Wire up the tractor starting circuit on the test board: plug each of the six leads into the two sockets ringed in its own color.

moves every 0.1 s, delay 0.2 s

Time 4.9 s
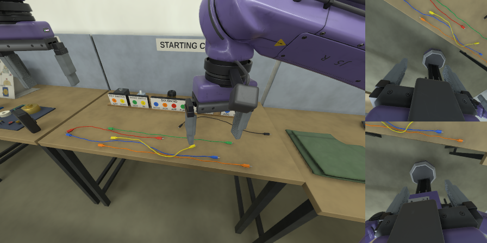C537 R516551306500600500599500515094e591523280 L414533336500600500599500515094e431514262 E491538

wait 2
L499502500500502501500
L497505500499506502500
L494508500497511504500
L492512501496516507500e496500500
L490516502495521509500e495500499
L488519503494527511500e494500498
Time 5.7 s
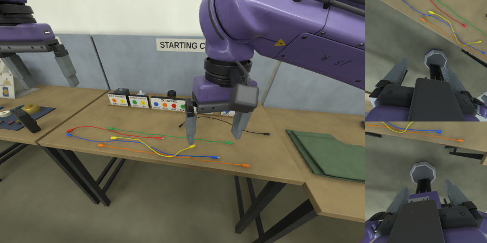C537 R515551306500600500599500515094e591523280 L413535336497600498600503508094e431514263 E491538

L487520503492533513500e494500498
L487521506490540515500e493500498
L489520509489547517500e492499497
L491518514488553520500e492499497
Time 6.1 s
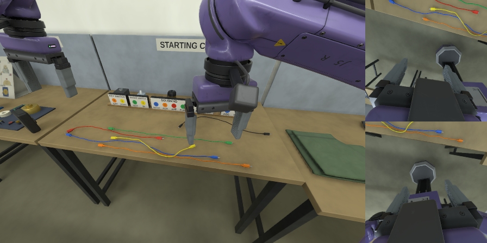C537 R516551306500600500599500515094e591523280 L409542337482598494595516473094e429514262 E491538

L495514519487560522500e491499495
L502508525485566526500e490499495
L512500532484572530500e489499494
L524490539485577535500e488498493
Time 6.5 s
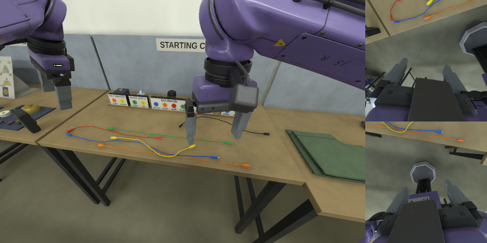C537 R516551306500600500599500515094e591523280 L406547342461592497563525427094e426514261 E491538

L537475547488580541500e485498490
L548454552499578547500e480498486
L555431551516569547500e473498482
L558412543533558539500e466500478
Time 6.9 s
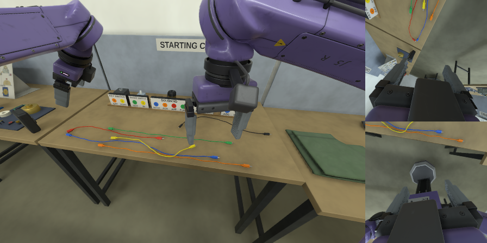C537 R515551306500600500599500515094e591523280 L414543354438573528478519404094e422514258 E491538

L557401531544550528500e459504476
L550402517546548522500e448512478
L532416506540546524500e437524481
L510434497533541530500e429537485
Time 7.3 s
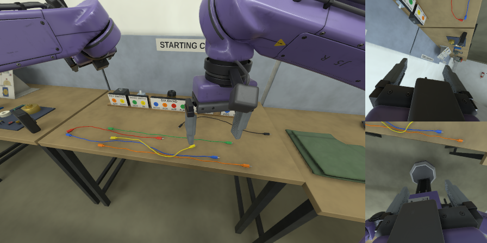C537 R515551306500600500599500515094e591523280 L431517368451529582419520445094e410514252 E491538

L498452490529535537500e431544486
L503467486526531540500e444540486
L521482485522531541500e462529487
L540499484516531540500e478517489
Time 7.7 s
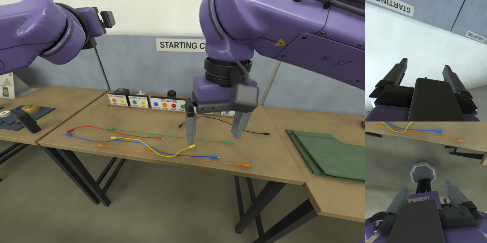C537 R516551306500600500599500515094e591523280 L436496367491485599400501491094e390525247 E491538

L550516484510532539500e488509490
L552532482504531538500e494504491
L545548481499530538500e496502492
L536562478494529539500e496501492
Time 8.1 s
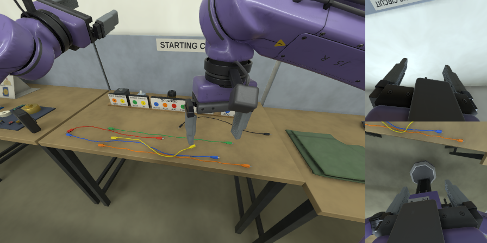C537 R515551306500600500599500515094e591523280 L448495362534473590412457520094e385529244 E491538

L526572475490527539500e497500492
L514581473487524540500e497500492
L501587472484521540500e498500492
L488589471482519540500e498500493
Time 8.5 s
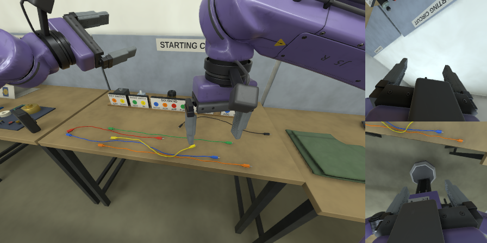C537 R516551306500600500599500515094e591523280 L461516354568503573453426548094e384530241 E491538

L476588470481516540500e499500493
L465584469480513540500e499499494
L456579468479511539500e499499494
L448572467479508538500e499499494
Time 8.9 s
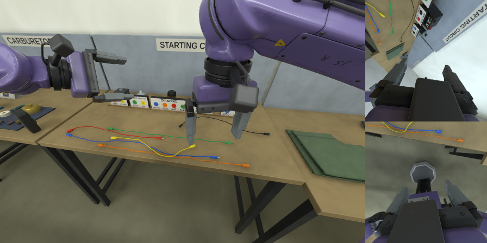C537 R516551306500600500599500515094e591523280 L458540345572540557492424564094e383530239 E491538

L442565467479506536500e499499494
L438557468480504534500e500499494
L436548469482503533500e500499495
L437540471483502531500e500500496
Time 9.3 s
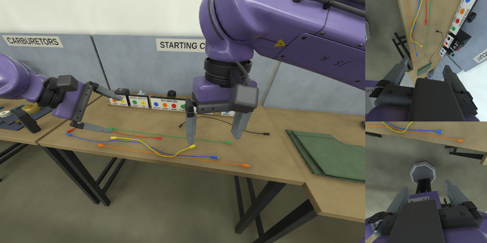C537 R515552306500600500599500515094e591523280 L442563335552576538527443578094e382530236 E491538

L439531473484501529500e500499497
L443524475485500526500e500499497
L447518477487500524500e501499497
L452514479488500521500e501499497
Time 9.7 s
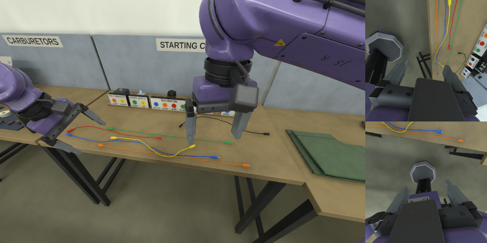C537 R516551306500600500599500515094e591523280 L423575326524594522544469584094e381531235 E491538

L458510482490499518500e501499498
L465506485492499515500e500499498
L472504488494499512500e500499499
L479503491495499510500e500499499
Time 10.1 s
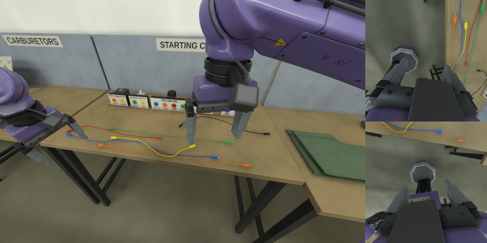C537 R516551306500600500599500515094e591522280 L408579320502599510550490586094e381531234 E491538

L487502494
L493501497
hold
hold
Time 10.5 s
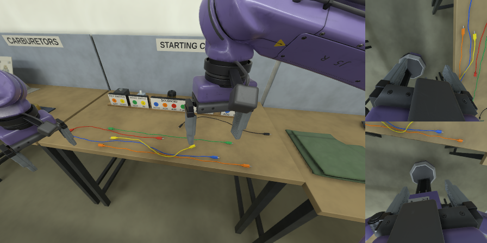C537 R515552306500600500599500515094e591523280 L402580317492600506550499587094e381531234 E491538

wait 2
R500496500e500497500 L500496500e501496500
R500489500e500490500 L500489500e501489500
R500480500e500481499 L500480500e501481500
R500471499e499474498 L500472499e501474500
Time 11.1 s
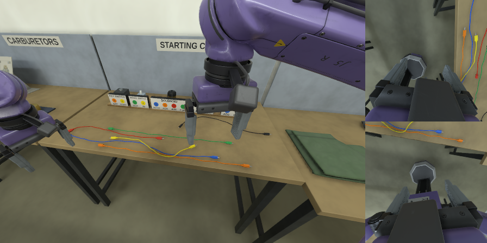C537 R516551306500600500599500515094e591522280 L401580317492600505549500587094e381530234 E491538

R500467499e499470498 L500467499e502470500
R500467499e499469498 L500467499e502469500
R500470500e500470499 L500469500e501470500
R500471500e500471500 L500471500e500471501
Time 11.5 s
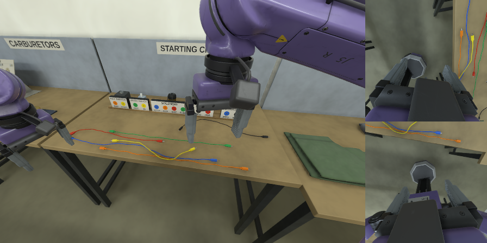C537 R515550306500600500599500515094e591521280 L401579317492600505549500587094e382529233 E491538

R500472501e500471500 L500471500e500471501
R500472500e500471500 L500472500e500471501
R500472500e500471500 L500472500e500471501
R500475500e502473502 L500475500e499473501
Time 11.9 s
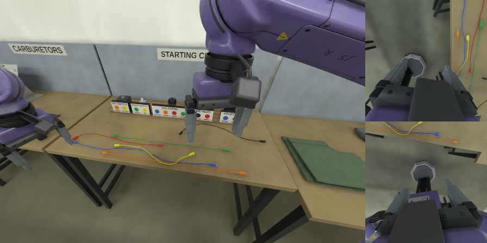C537 R515550306500600500599500515094e590521280 L401579317492600505549500587094e382529233 E491538

R500482500e502479503 L500481500e498478501
R500490500 Le498487501
hold
L500499500
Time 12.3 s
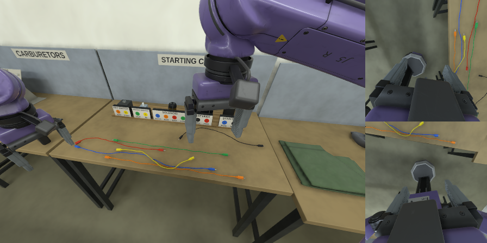C537 R515551306500600500599500515094e591522280 L401580317492600505549500587094e381530234 E491537

hold
hold
B500500503
B500500513
B500500528
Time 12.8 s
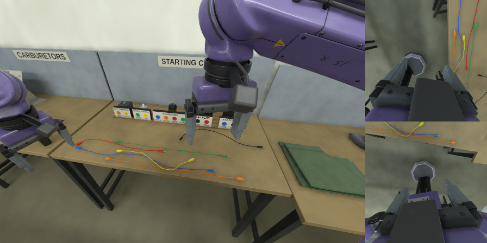C537 R515551306500600500599500515094e591523280 L401580317492600505549500587094e381531233 E491538

L499500499 B500500544
B500500557
L498500498 B500500567
B500500572
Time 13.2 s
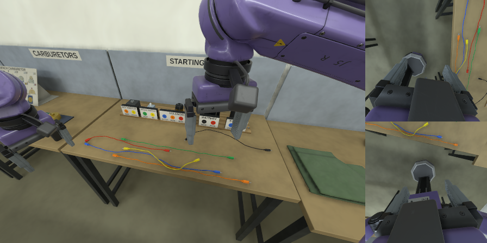C537 R515551306500600500599500515094e589523282 L401580316491600505549500587094e380531230 E491538

R499500500 L499499499 B500500574
R500500500 B500500572
B500500567
B500500557
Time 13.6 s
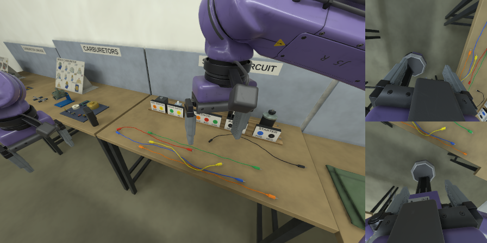C537 R515551306500600500599500515094e589523283 L401580316492600505549500587094e381531230 E491538

L501500500 B500500545
B500500530
B500500514
R503500500 L503499502 B504500503
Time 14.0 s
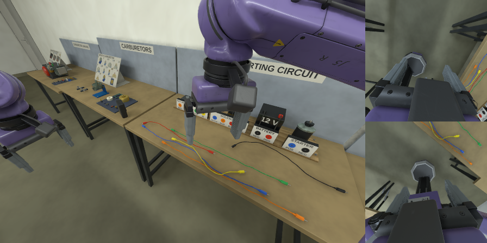C537 R515551306500600500599500515094e591522281 L401580316492600505549499587094e381531232 E491538

B512500499
B522500499
L499502504 B531500500
B541500500
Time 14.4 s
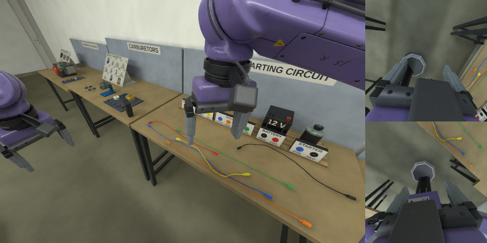C537 R515551306500600500599500515094e590523283 L401580317492599506549499587094e381531236 E491538

B549500501
B556500501
B561500501
B566500501
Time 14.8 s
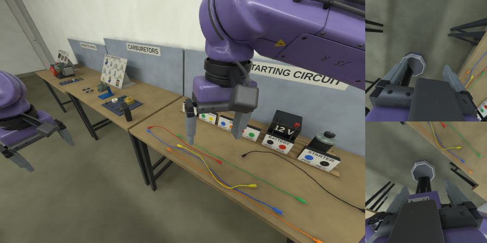C537 R516551306500600500599500515094e591523284 L401580317492600505549499587094e381531237 E491538

B569500501
B571500501
B571500501
B570500501
